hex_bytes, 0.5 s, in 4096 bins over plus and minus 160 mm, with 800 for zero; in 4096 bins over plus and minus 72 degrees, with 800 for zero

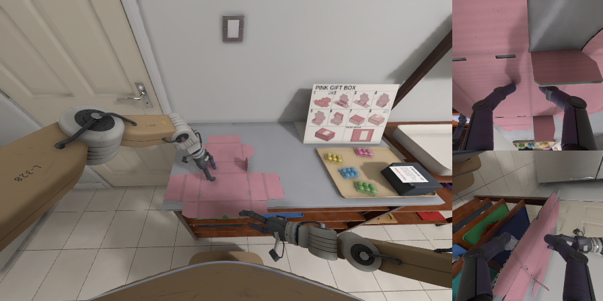R 76 583 173, -76 53 39, -47 -85 24, 57, tips 0 -37 146, 0 37 147. L -57 587 380, 35 94 0, 0 0 100, 40, tips 0 28 146, 0 -28 146. Base. Head 0 49. Camera 606, 0 75 66, 100 0 0

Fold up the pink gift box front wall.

62AA9283786D7AE8378C18008008008008008008028058038008008007C98007E57F7800813800800800800800800
